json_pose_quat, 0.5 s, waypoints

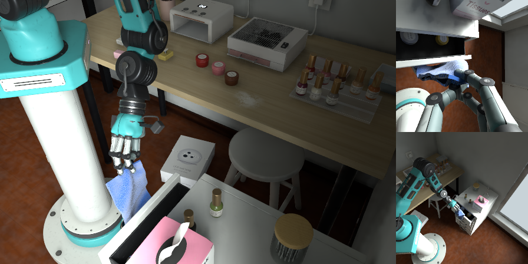R 243 -417 806, -25 -60 -76, -57 -54 62, 0, tips 0 1 119, 19 -4 120, 0 15 126, -19 -9 117. Camera 325 -959 1389, 12 73 -68, 98 -18 -2
{"arm": {"position": [0.243, -0.417, 0.806], "rotation": [0.348, 0.877, -0.331, -0.012], "gripper": 0.000, "thumb": [0.000, 0.001, 0.119], "index": [0.019, -0.004, 0.120], "middle": [0.000, 0.015, 0.126], "ring": [-0.019, -0.009, 0.117]}}

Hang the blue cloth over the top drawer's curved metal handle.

{"arm": {"position": [0.235, -0.431, 0.785], "rotation": [0.344, 0.879, -0.331, -0.002], "thumb": [0.000, 0.018, 0.107], "index": [0.019, -0.010, 0.117], "middle": [0.000, -0.009, 0.116], "ring": [-0.019, -0.010, 0.117]}}
